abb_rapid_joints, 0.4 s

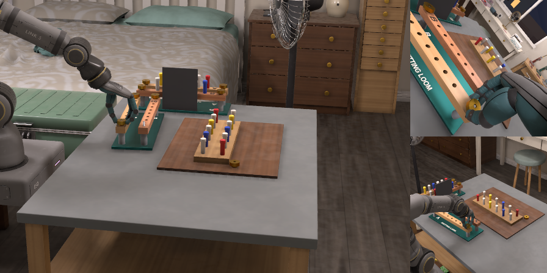R joints -18 -24 -6 141 5 26 -10, 371 89 79, 0 1 -100, 95 32 0, 18, tips 12 25 104, 18 54 105, 3 56 106. Torso joints 364. Base. Camera 834 -1588 662, -13 93 -34, 99 15 2
MoveAbsJ [-18.0,-23.7,-6.2,140.8,4.7,26.1,-10.2], vmax, fine, tool0;
g_MoveTo 17.7;
Set_thumb [12.4,24.5,103.8];
Set_index [17.9,54.2,105.1];
Set_middle [3.0,55.5,105.6];
Set_torso [364.2];
Set_base [0.0,0.0,0.0];

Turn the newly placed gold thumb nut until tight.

MoveAbsJ [10.6,-25.4,29.7,139.2,-11.9,31.6,41.2], vmax, fine, tool0;
g_MoveTo 2.5;
Set_thumb [13.6,37.3,100.1];
Set_index [16.8,42.5,101.3];
Set_middle [3.4,48.6,103.3];
Set_base [-0.1,0.0,0.0];
